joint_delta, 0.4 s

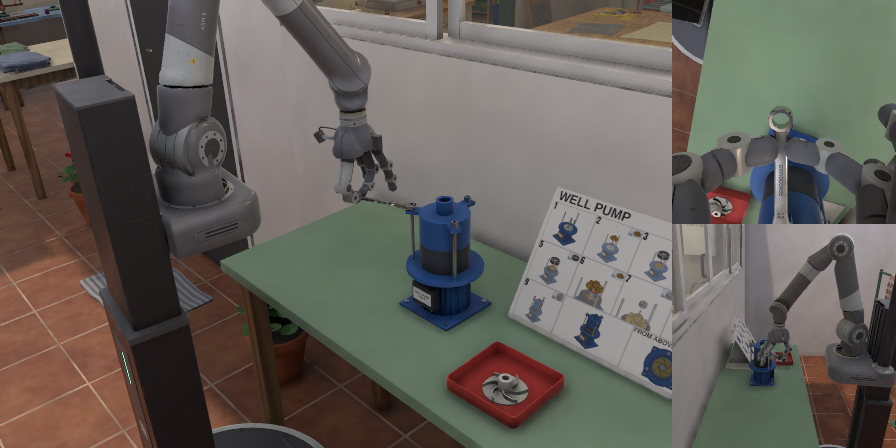R joints -24 10 -34 137 -3 40 -50, 411 -61 245, 0 -4 -100, 91 42 -1, 4, tips 0 -17 158, 30 95 176, 0 11 160, -30 95 176. Torso joints 840. Camera -330 -1245 891, 44 78 -45, 85 -53 -8

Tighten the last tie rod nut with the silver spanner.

R487533495460524524592496t500504497m500493495
